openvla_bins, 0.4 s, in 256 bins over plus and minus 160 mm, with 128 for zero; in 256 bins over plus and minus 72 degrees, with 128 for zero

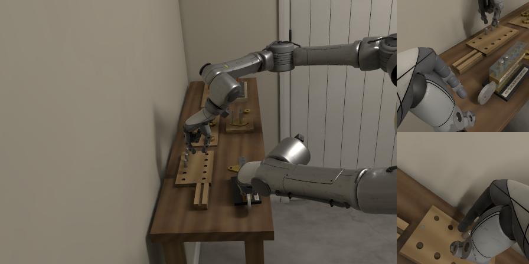R 1 59 1402, 11 88 46, -99 7 11, 8, tips 16 33 134, 17 68 136, 7 47 80, -11 43 71. L 165 156 1125, 28 62 74, 88 14 -45, 12, tips 15 -31 134, 16 -71 136, 7 -47 80, -11 -44 71. Base. Camera 810, -10 -88 -46

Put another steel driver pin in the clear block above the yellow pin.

95 143 173 128 129 128 20 128 128 128 128 128 128 128 128 128 128 128 128 128 128 128 128 128 128 29 128 128 128 128 128 128 128 128 128 128 128 128 128 128 128
